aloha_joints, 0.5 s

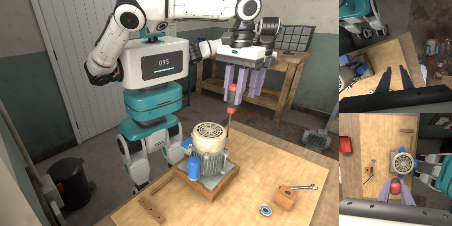R joints 135 -9 -122 60 -33 86 139, 462 61 332, 1 0 -100, -100 -8 -1, 29. L joints 120 61 -100 110 110 -101 50, 400 289 270, 0 0 -100, 0 100 0, 30. Torso joints 390. Base. Camera 808 -420 597, -73 49 -49, 57 82 -2
[2.098, 1.059, -1.739, 1.924, 1.915, -1.759, 0.871, 0.23, 2.359, -0.160, -2.137, 1.046, -0.569, 1.505, 2.419, 0.22, 0.390, 0.000, 0.000, 0.000]

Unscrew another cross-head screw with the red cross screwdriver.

[2.098, 1.058, -1.739, 1.923, 1.914, -1.759, 0.871, 0.23, 2.308, -0.147, -2.069, 1.036, -0.648, 1.534, 2.082, 0.00, 0.390, 0.000, 0.000, 0.000]
